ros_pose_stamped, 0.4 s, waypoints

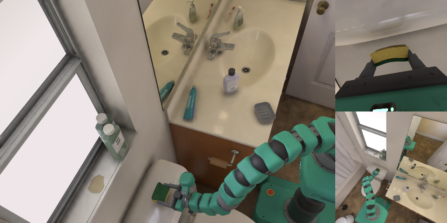R 693 362 346, 97 2 -25, -3 100 -1, 77. Camera 311 770 1759, 32 -49 -81, -91 -39 -12
pose: {position: {x: 0.6930, y: 0.3619, z: 0.3461}, orientation: {x: -0.014, y: 0.790, z: 0.002, w: 0.612}}
gripper: {position: 0.0775}

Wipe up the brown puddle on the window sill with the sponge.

pose: {position: {x: 0.7031, y: 0.3950, z: 0.4339}, orientation: {x: -0.034, y: 0.794, z: 0.010, w: 0.607}}
gripper: {position: 0.0760}
